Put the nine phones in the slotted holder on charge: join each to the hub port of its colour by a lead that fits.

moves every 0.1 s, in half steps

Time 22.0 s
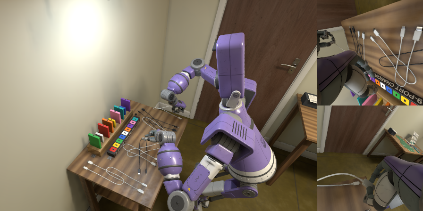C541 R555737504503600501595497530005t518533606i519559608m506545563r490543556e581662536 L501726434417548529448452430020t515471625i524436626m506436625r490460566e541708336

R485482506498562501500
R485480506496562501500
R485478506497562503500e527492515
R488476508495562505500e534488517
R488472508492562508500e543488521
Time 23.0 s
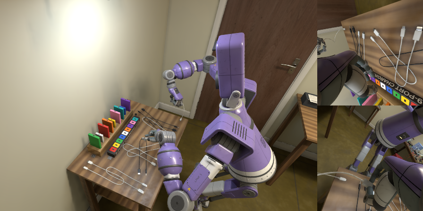C541 R548724507487599492570503429005t518533606i519559608m506545563r490543556e602660546 L501726434417548529448452430020t515471625i524436626m506436625r490460566e541708336

R489464505488560516500e573490515
R489464505488560516500
R489460505488560516500
R487444506487556520500
R488430503485552527500
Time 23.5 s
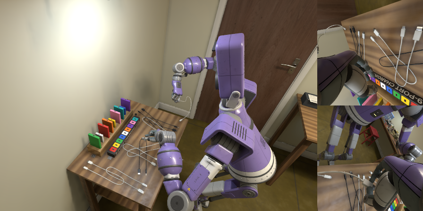C541 R544713509469595494524501403005t518533606i519559608m506545563r490543556e620659548 L500726434417548529448452430020t515471625i524436626m506436625r490460566e541708336

R490408503485540535500
R492392500488524539500
R491380498491506542500
R493380498493494541500e535490492
R493378498495488543500e526488495
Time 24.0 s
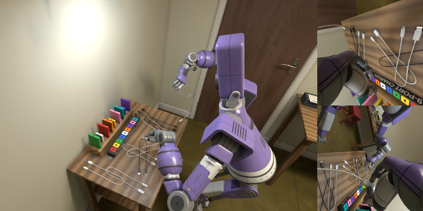C541 R540684508438578492507495400005t518533606i519559608m506545563r490543556e637658547 L500726434417548529448452430020t515471625i524436626m506436625r490460566e541708336

R495382497495486541500e513488496
R493382498495484541500e504490499
R491382496494480539500e492486500
R491380496494474537500e476480503
R488380495493470535500
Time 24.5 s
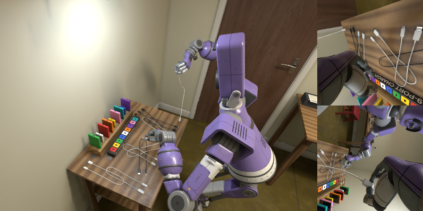C541 R538653507418552477525496403005t518533606i519559608m506545563r490543556e636654547 L501726434417548529448452430020t515471625i524436626m506436625r490460566e541708336

R486380494490464532500
R483382490490458530500
R483392490490456524500e401480501
R483400490491454519500e382492494
R485420492494460514500e384496487
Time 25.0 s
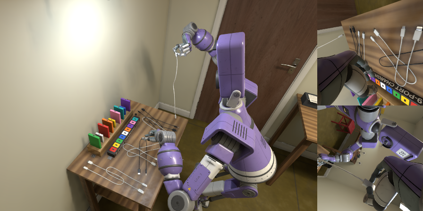C541 R534623504422529444558498418005t518533606i519559608m506545563r490543556e615648547 L500726434417548529448452430020t515471625i524436626m506436625r490460566e541708336

R488440493494468510500e408494482
R492464494497482505500e446494486
R497486497499494502500
hold
hold
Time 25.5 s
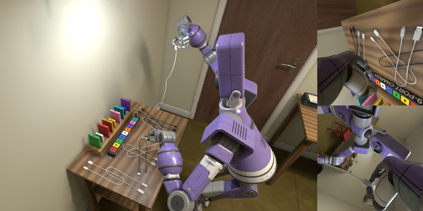C541 R533614502430524432570499428005t518533606i519559608m506545563r490543556e601647544 L501726434417548529448452430020t515471625i524436626m506436625r490460566e541708336

hold
hold
hold
hold
hold
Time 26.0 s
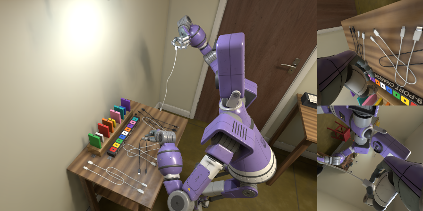C541 R533615502430524432569499428005t518533606i519559608m506545563r490543556e602647544 L501726434417548529448452430020t515471625i524436626m506436625r490460566e541708336

hold
hold
hold
hold
hold
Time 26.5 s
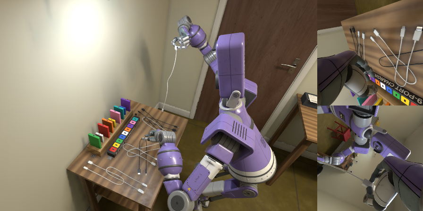C541 R533615502430524432569499428005t518533606i519559608m506545563r490543556e602647544 L501726434417548529448452430020t515471625i524436626m506436625r490460566e541708336

hold
hold
hold
hold
hold
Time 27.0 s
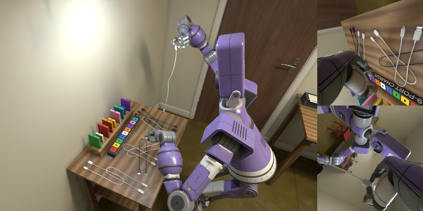C541 R533615502430524432569499428005t518533606i519559608m506545563r490543556e602647544 L501726434417548529448452430020t515471625i524436626m506436625r490460566e541708336

hold
hold
hold
hold
hold
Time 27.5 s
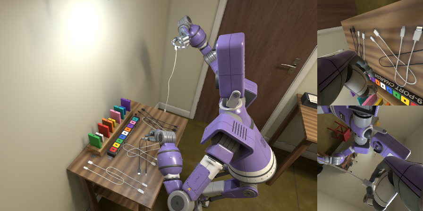C541 R533615502430524432569499428005t518533606i519559608m506545563r490543556e602647544 L501726434417548529448452430020t515471625i524436626m506436625r490460566e541708336

hold
hold
hold
hold
hold
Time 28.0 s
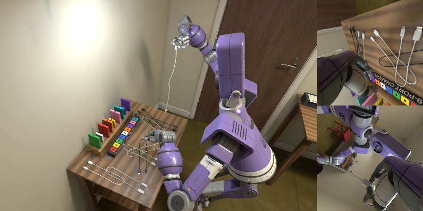C541 R533615502430524432569499428005t518533606i519559608m506545563r490543556e602647544 L501726434417548529448452430020t515471625i524436626m506436625r490460566e541708336

hold
hold
hold
hold
hold
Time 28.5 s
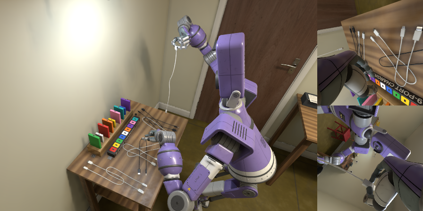C541 R533615502430524432569499428005t518533606i519559608m506545563r490543556e602647544 L501726434417548529448452430020t515471625i524436626m506436625r490460566e541708336

hold
hold
R498520499
R496542495501498498500e500534506
R495562491503498497500e499548504
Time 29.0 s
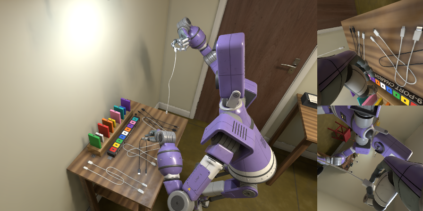C541 R533618502431524432570499428005t518533606i519559608m506545563r490543556e602650545 L501726434417548529448452430020t515471625i524436626m506436625r490460566e541708336

R492572488505498496500e501558504
R493578481505500495500e501556504
R492578473506500492500e498556501
R490582465508500492500e491560496
R489580460510500491500
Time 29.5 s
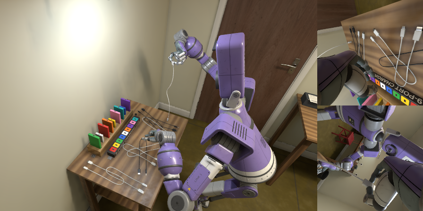C541 R531636497432530433570499428005t518533606i519559608m506545563r490543556e601665545 L501726434417548529448452430020t515471625i524436626m506436625r490460566e541708336

R492580457509500489500
R496580457509502487500
R502580456510506485500
R507584452512508484500e526514505
R515586450514512482500
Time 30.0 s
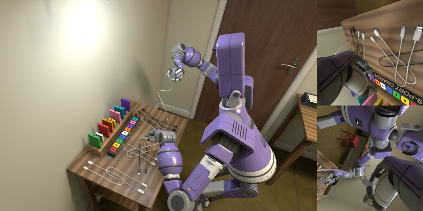C541 R530659485434545439567498426005t518533606i519559608m506545563r490543556e604672546 L500726434417548529448452430020t515471625i524436626m506436625r490460566e541708336

R521588448515514479500
R523584448516516477500
R520586447516518477500
R513588451515522473500e506502500
R504590453515528471500 L501500502499500502500
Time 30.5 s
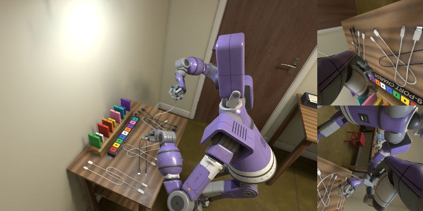C541 R535680473437563455556497417005t518533606i519559608m506545563r490543556e609674546 L500726434417548529448452430020t515471625i524436626m506436625r490460566e541708336

R489586460512534468500 L504502507498506509500
R476580467509538466500t501516491i503485492 L508506514499512517500
R466572476507540467500 L513510523497518528500
R459566480507542467500 L515512531496524537500
R453560486508542469500 L517514537495530543500
